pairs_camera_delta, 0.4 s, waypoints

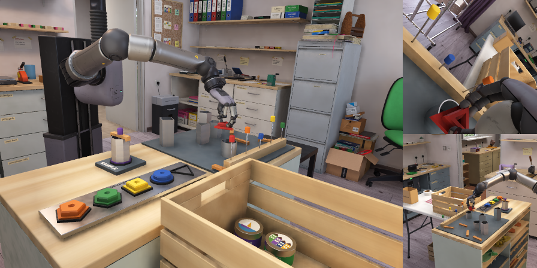R 81 -39 934, -5 96 29, 66 24 -71, 25, tips 13 20 104, 20 58 106, 5 57 105, -8 34 49. Base. Camera 340, 5 -96 -28

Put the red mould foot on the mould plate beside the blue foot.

position x=-80 y=+51 z=-107 rotation rx=+0.3 ry=-4.1 rz=-0.7 grip=-15 thumb thumb_x=+1 thumb_y=+18 thumb_z=-5 index index_x=-1 index_y=-9 index_z=-3 middle middle_x=+0 middle_y=-9 middle_z=-3 ring ring_x=+0 ring_y=+1 ring_z=-2 | base forward=+0 left=+0 turn_left=+0.0
